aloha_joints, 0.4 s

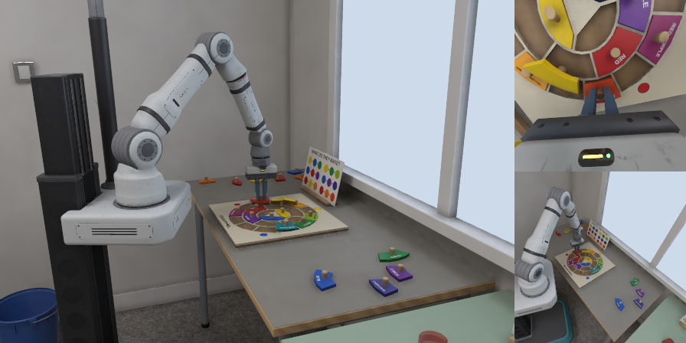R joints -47 42 111 0 27 -56, 394 363 44, -1 -1 -100, -98 -22 1, 13. Torso joints 483. Base. Camera 482 -1238 575, -6 96 -26, 100 6 -2
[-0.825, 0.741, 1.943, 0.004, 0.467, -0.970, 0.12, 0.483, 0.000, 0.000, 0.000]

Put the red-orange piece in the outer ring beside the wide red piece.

[-0.824, 0.751, 1.942, 0.006, 0.458, -0.970, 0.00, 0.483, 0.000, 0.000, 0.000]
